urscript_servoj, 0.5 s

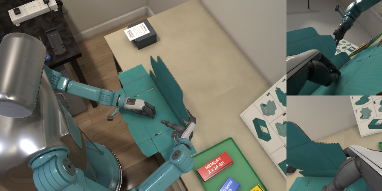R joints 26 27 -9 96 74 -63 40, 535 -149 128, -10 91 -39, 97 0 -25, 96, tips 15 -12 123, 21 105 124, 4 104 126. L joints 13 14 -45 96 -19 -9 40, 468 -49 14, 49 -51 -70, -61 37 -70, 0, tips 14 -46 122, 22 -52 126, 4 -50 125. Torso joints 281. Base. Camera 267 -524 1209, 16 44 -89, 90 -44 -6
servoj([0.4586, 0.4711, -0.1590, 1.6782, 1.2901, -1.1007, 0.6934]) # right
rq_move(0) # right
set_thumb([0.015, -0.012, 0.123]) # right
set_index([0.021, 0.105, 0.124]) # right
set_middle([0.004, 0.104, 0.126]) # right
servoj([0.2276, 0.2436, -0.7804, 1.6836, -0.3358, -0.1609, 0.7020]) # left
rq_move(255) # left
set_thumb([0.014, -0.046, 0.122]) # left
set_index([0.022, -0.052, 0.126]) # left
set_middle([0.004, -0.050, 0.125]) # left
set_torso([0.281])
set_base([0.000, 0.000, 0.0000])

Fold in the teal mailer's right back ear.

servoj([0.6619, 0.3641, -0.2083, 1.2315, 1.3415, -1.0564, 0.4208]) # right
set_middle([0.004, 0.106, 0.126]) # right
servoj([0.2281, 0.2411, -0.7804, 1.6724, -0.3377, -0.1601, 0.7005]) # left
set_thumb([0.016, -0.047, 0.122]) # left
set_index([0.020, -0.045, 0.124]) # left
set_middle([0.005, -0.046, 0.124]) # left
